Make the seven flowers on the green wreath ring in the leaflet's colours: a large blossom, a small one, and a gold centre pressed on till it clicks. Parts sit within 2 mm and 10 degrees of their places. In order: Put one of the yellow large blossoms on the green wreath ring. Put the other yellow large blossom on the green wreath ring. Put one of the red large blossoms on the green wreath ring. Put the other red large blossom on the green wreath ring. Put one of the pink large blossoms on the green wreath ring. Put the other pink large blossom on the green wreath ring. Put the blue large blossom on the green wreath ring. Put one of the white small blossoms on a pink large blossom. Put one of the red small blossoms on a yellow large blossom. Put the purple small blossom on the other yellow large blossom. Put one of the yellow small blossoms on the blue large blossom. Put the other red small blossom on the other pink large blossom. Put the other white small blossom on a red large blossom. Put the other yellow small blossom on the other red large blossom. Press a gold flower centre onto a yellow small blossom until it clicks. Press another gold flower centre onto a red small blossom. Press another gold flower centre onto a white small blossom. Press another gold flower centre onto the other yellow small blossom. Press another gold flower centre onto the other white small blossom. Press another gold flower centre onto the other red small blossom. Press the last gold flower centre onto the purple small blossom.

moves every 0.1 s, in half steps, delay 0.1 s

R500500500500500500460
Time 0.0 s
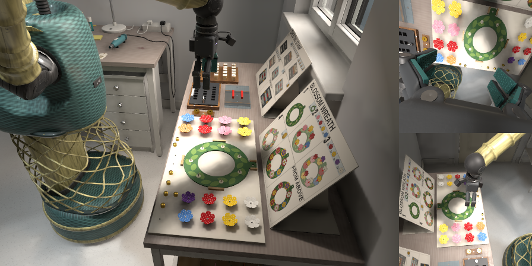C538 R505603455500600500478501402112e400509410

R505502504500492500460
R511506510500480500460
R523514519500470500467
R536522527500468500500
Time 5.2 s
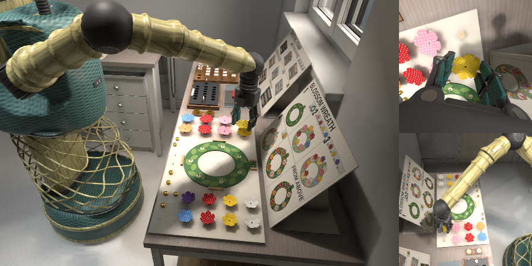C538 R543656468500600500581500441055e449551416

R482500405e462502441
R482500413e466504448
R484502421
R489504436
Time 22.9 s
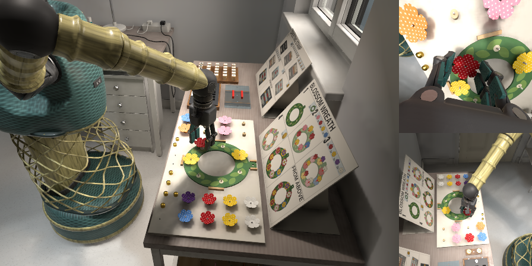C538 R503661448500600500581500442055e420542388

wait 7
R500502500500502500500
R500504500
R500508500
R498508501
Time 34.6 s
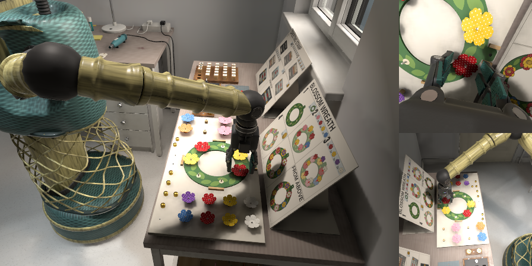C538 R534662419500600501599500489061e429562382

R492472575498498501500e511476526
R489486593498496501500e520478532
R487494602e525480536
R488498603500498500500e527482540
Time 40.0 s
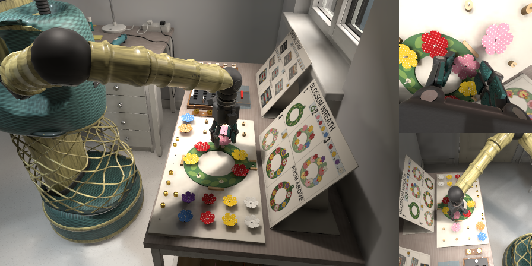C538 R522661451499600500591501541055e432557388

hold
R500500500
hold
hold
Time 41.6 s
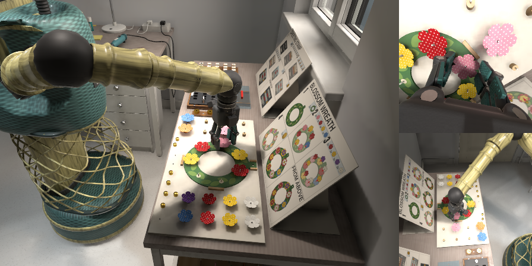C538 R522664451499600500591501542055e433559388

R501508502
R500510500
R500508500
hold
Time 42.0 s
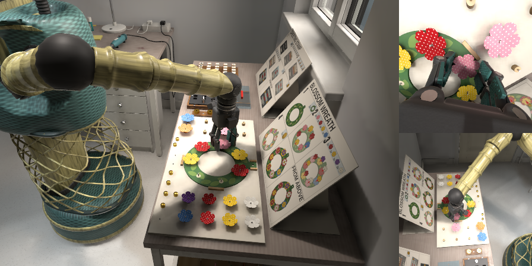C538 R523665451499600500591501542055e433560388

hold
hold
R498498501500500500506
hold
hold
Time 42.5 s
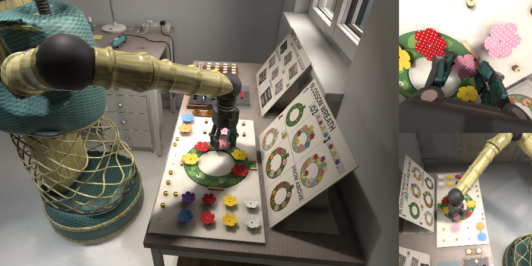C538 R522665451499600500591501542061e433560388

R501500502
R501496502
R500488500
R500476504
R500462512500504500500
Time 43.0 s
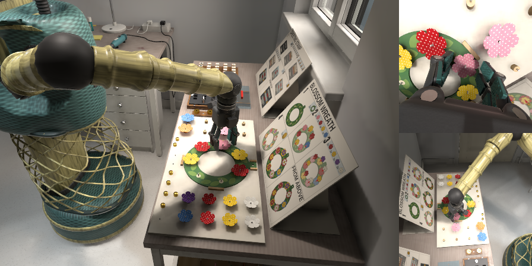C538 R523663451499600500591501542061e433559388

R503460528500506500500
R506470552500508500500e518484529
R510486566500510500500e528490539
R510498566500510500500e530492541
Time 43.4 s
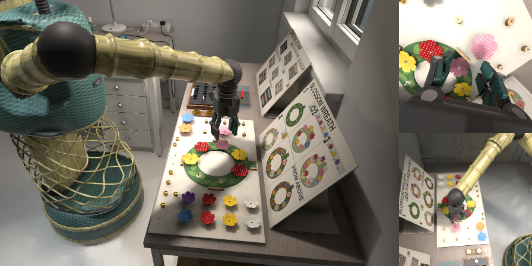C538 R524657459499600500593501538061e434555391

R507504554500510500500e526494535
R506508544500510500500e522498529
R503510528500510500500
R502510515500508500500
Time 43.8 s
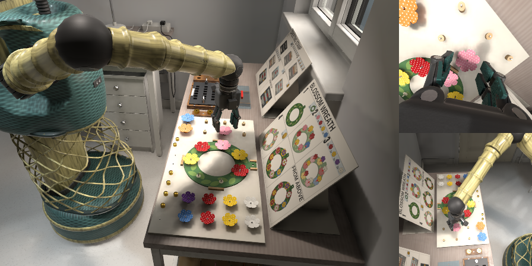C538 R525658470499600500595501531061e440554399

R500506504502506499500
R498506501502504499500
hold
hold
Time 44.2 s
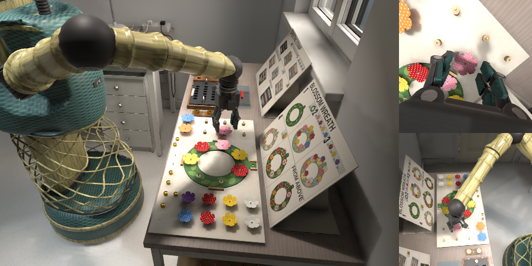C538 R525659471499600500596500527061e441554401

hold
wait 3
R500506500
R501512497500502500500
R502516499
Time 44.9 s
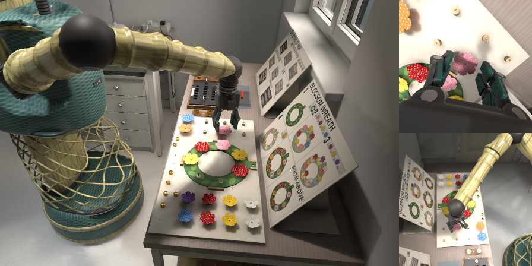C538 R525660471500600500596500527061e441555401

R500514500
R498512501
R498508501
hold
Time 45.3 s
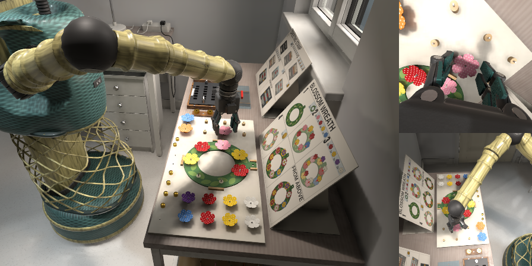C538 R525663471499600500597500526061e442556401

hold
hold
R500500500500500500493
hold
hold
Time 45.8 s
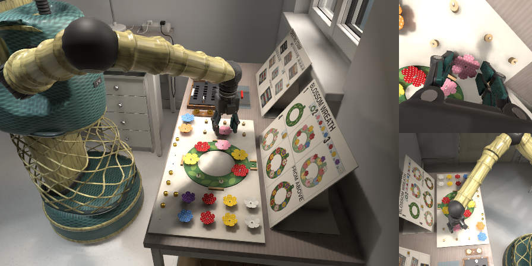C538 R525664471499600500597500526059e442556401

R501498502500500500497
hold
R500500500
R500494500500500500496
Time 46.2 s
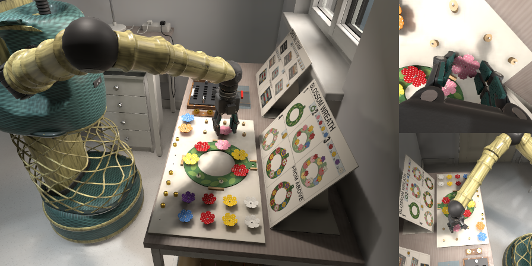C538 R526663471499600501597500526055e442556401

R500484500500500500508
R495474491
R487468475498498501500e476490477
R479472450500496500500e462494457
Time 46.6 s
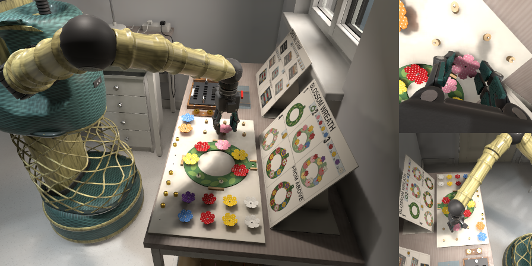C538 R525661470500600500597500526055e441554400

R468484426500494500500e448498443
R461492409500494500500e439502434
R458496404498494501500e435506432
R457500402498494501500e433510433
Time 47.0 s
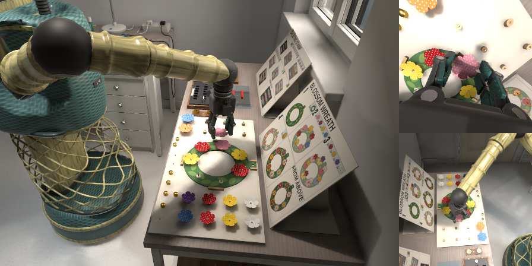C538 R519656455500600500596500530055e430554389

R458500404498494501500e432510439
R459498406e432512443
R459500410498496501500e434514446
R464500419500494500500e439516453
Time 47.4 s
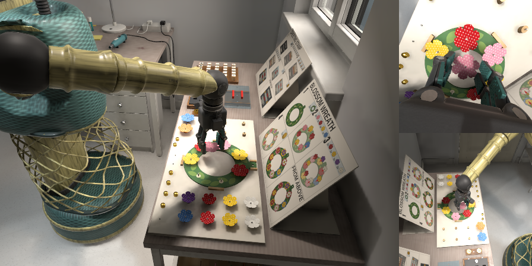C538 R509657435500600500594500533055e415556375

R468504428501494502500e445516461
R474506438498494501500e457516468
R481508453498494501500
R485512467498496501500
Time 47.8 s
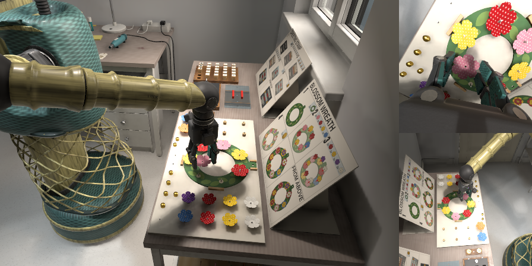C538 R502657419500600501593500538055e403560366

R490512480498496501500
R495510489500496500500
R498508497
R499506498
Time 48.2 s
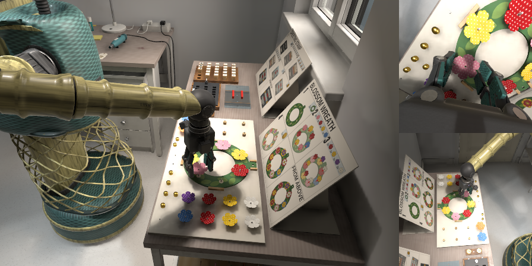C538 R500660413499600500591500541055e399562363

R500504500
hold
hold
hold
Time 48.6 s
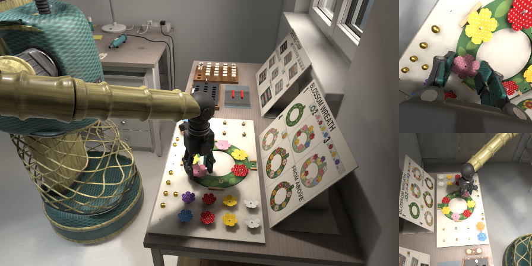C538 R500661413499600500591500541055e399562363

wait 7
R499500503500498500500
R500502504
R500506504
R501508502
R500508500
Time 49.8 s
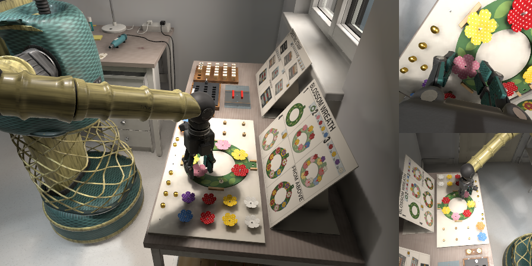C538 R500662414499600500591500542055e400562363

R500508500
R498510501
R498510501
R500508500
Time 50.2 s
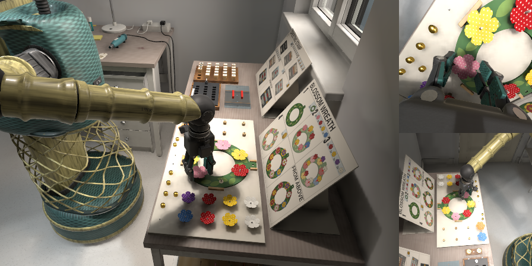C538 R500664414499600500591500542055e401563363

R500508500
hold
hold
hold
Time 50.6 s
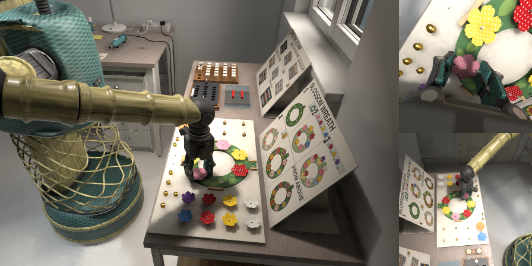C538 R500666414499600500591500542055e401563363

hold
hold
R501500502500500500510
R501500502500500500506
hold
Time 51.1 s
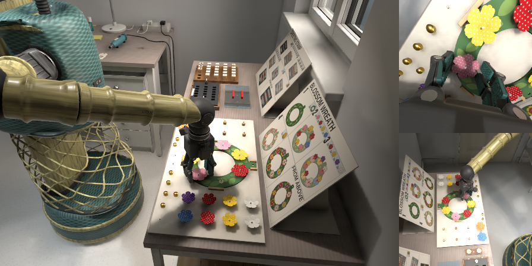C538 R500666414499600500591500542065e401563363

hold
R498492501
R498482501
R497470511500502500500e494492501
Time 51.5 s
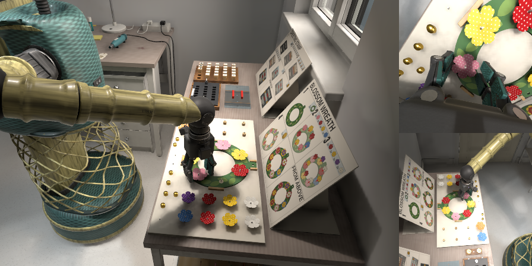C538 R500665414499600500591500542061e401563363

R494460529500506500500e501484509
R492462556498508501500e510476517
R489474586497508499500e526470527
R485490605500508500500e537470534
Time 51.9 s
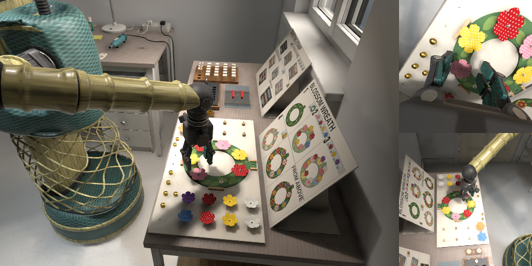C538 R498657422499600500593501538061e401560365

R484496611500510500500e543470539
R484498611500510500500
R482500612500510500500
R483500614503510501500e550472551
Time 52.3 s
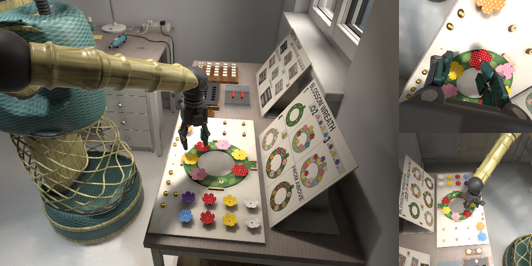C538 R495657449500600499595501530061e413551377

R482500612503508501500e550478551
R484500611502508499500e552478557
R483500609500510500500e553476564
R484500604503510501500e550478563
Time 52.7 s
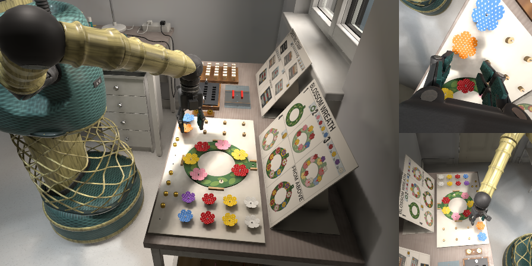C538 R492657469500600499597500524061e421547386

R486502593503508501500e543482558
R488504576502508499500e537486552
R491506562502510499500e529490543
R493508542501510502500e523494533
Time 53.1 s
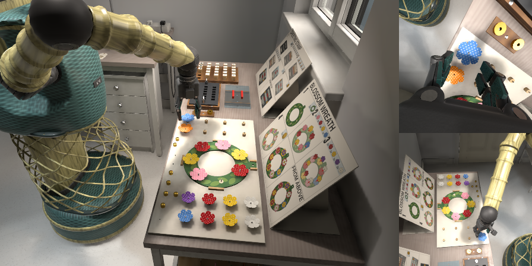C538 R489657488500600500598500517061e431542399

R495512522501508502500e515502517
R499510510502506499500
R499506503502504499500
hold
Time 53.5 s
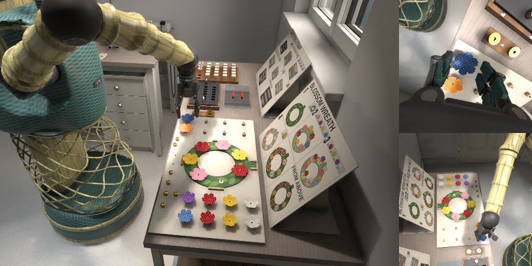C538 R488659493500600500599500512061e435541404

R500500500
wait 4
R500506500
R500512500500502500500
R500516500
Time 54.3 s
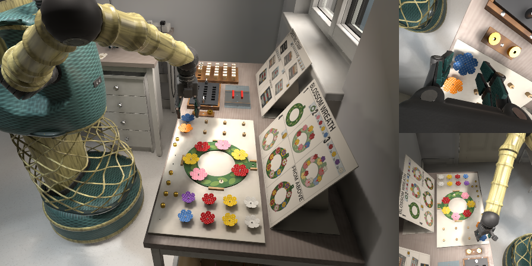C538 R488660492499600500599500511061e435542404

R500516500
R500512500
R500508500
hold
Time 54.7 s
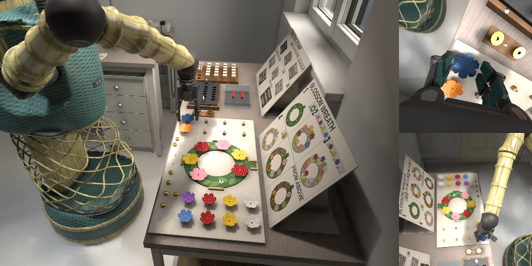C538 R488663492499600500599501510061e436543405

hold
hold
R501500502500500500493
hold
hold
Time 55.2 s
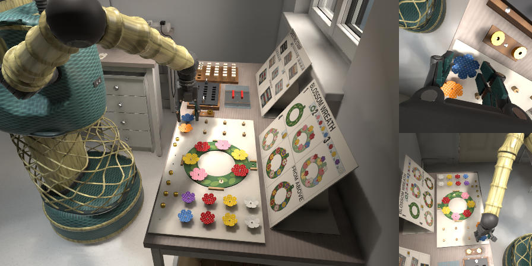C538 R488664492499600500599501510058e436543405

R498500501500500500497
hold
hold
R500494500500500500496
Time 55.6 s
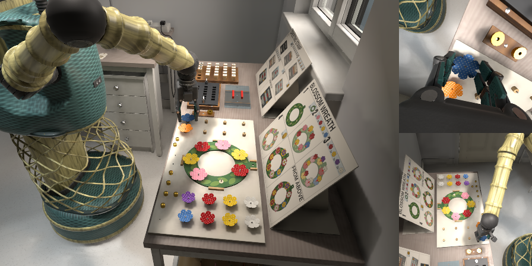C538 R488664493499600500599501510055e437543405

R500484500500500500508
R504474488500498500500
R512468469500496500500e476498472
R520472445500494500500e468508456
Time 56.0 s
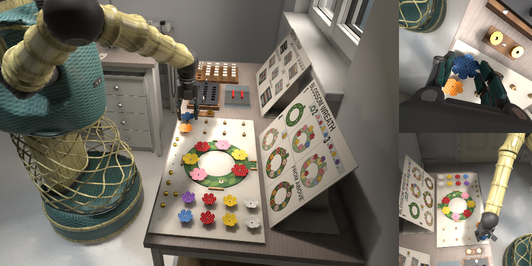C538 R489660491499600500599500511055e433542402

R528484419500492500500e464518445
R535492404500492500500e462524439
R538498397498492501500e464526442
R538500397497492499500e466526448
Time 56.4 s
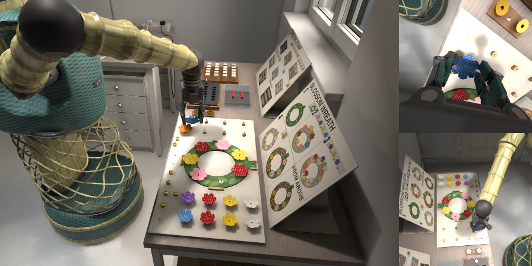C538 R495656473499600501599501517055e425547389

R538500397497490499500e465528451
R538498397499490498500e468528456
R538500397500492500500e470526459
R538500397498492501500e474524465
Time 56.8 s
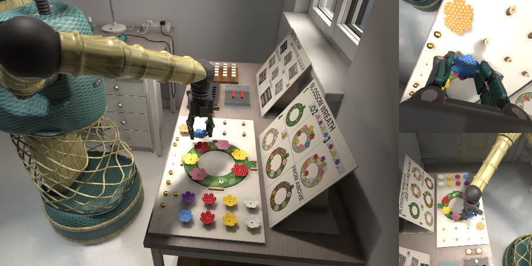C538 R502656453499600501597500523055e419551381

R536500398497492499500e476526468
R535500401499492498500e478524471
R536500405499492498500e483522475
R534500414497490499500e487522480
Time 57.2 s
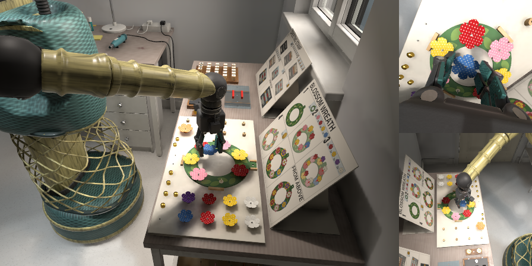C538 R511657428499600501595501530055e413558372

R529504421497490499500
R523506434500492500500
R518508449500492500500
R514510466497492499500
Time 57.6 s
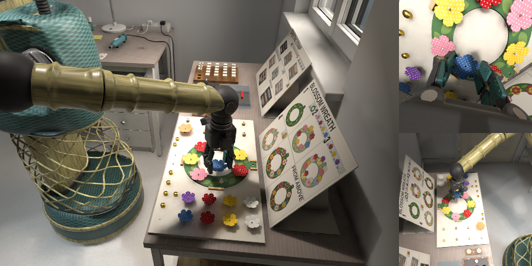C538 R516657414499600501593501536055e412562370

R510510478497494499500
R504510488499494498500
R501510494
R502508499500498500500
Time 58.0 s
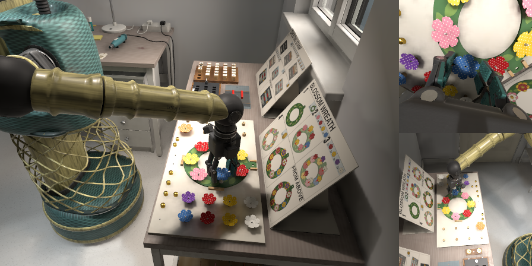C538 R518660408499600500591501540055e412564369

R501504502
hold
hold
hold
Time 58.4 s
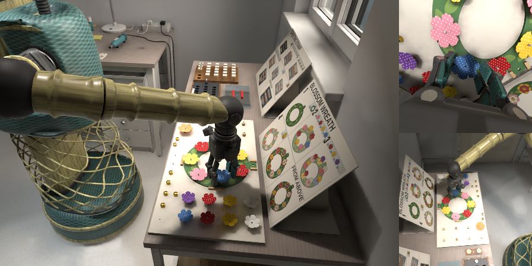C538 R518661407499600500591501541055e412564369

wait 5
R501500502
R499502503
R499504503500502500500
R500506500
R500508500
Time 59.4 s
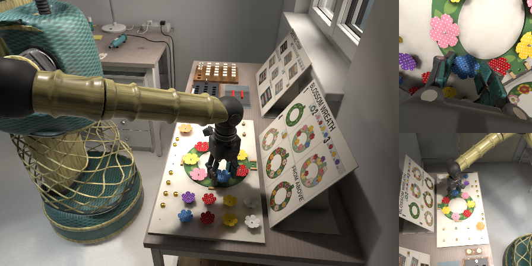C538 R518662408499600500591501541055e412564369

R500510500
R499508503
R499508503
R501508502e501510497
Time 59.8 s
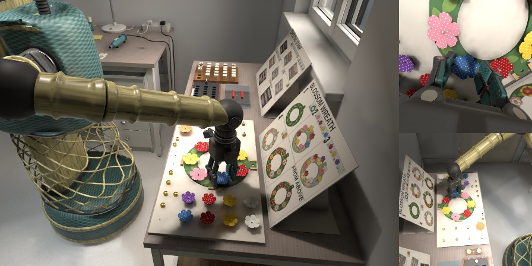C538 R518664407499600500591501540055e413565369

R500508500
R500506500
hold
hold
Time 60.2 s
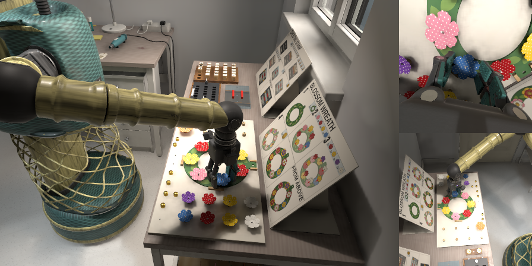C538 R518665407499600500591501540055e413566369

R499500503
hold
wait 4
R499498503500500500510
R499498503500500500506
